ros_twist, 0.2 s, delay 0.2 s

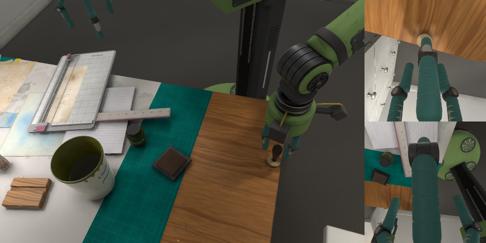R 462 93 1011, 0 0 -100, 0 -100 0, 102. L 207 491 822, 0 0 -100, 0 -100 0, 44. Camera 498 714 1370, -19 -58 -80, -89 45 -11

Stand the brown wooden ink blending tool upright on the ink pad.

right_twist: {linear: {x: 0.000, y: 0.000, z: 0.000}, angular: {x: 0.00, y: 0.00, z: 0.00}}
right_gripper: {position: 0.102}
left_twist: {linear: {x: -0.002, y: 0.000, z: -0.028}, angular: {x: 0.00, y: 0.00, z: 0.00}}
left_gripper: {position: 0.040}
